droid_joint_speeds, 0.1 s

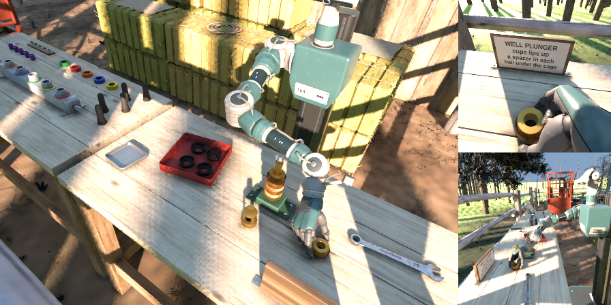R joints 76 -4 -92 75 33 -62 115, 592 282 15, 10 53 -84, 98 -19 1, 41, tips 15 8 125, 15 85 125, 6 43 74, -10 40 66, -21 39 60. Torso joints 584. Base. Camera 1125 300 731, -65 -40 -65, -56 83 5

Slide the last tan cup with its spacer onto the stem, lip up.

[0.00, 0.00, 0.00, 0.00, 0.00, 0.00, 0.00, 0.80, 0.000, 0.037, 0.000, 0.000, -0.033, 0.000, 0.000, 0.000, 0.000, 0.000, 0.000, 0.000, 0.000, 0.000, 0.000, 0.000, 0.000, 0.000, 0.00]
